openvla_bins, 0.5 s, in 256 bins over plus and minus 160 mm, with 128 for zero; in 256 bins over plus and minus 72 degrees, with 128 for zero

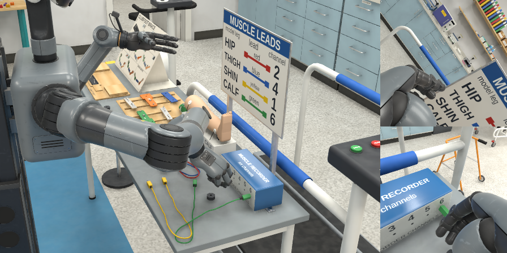R 85 155 1562, 11 58 81, 81 42 -41, 27, tips 17 25 123, 25 69 124, 6 69 125, -13 40 67. L -92 -294 1782, 77 31 -55, -61 15 -77, 96, tips 17 13 122, 29 -106 123, 6 -107 125, -18 -107 121. Base. Camera 941, 0 -89 -46

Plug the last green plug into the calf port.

93 121 167 116 107 107 79 128 127 128 128 129 128 128 128 128 128 128 128 128 128 128 128 128 128 255 128 128 128 128 128 128 128 128 128 128 128 128 128 128 128
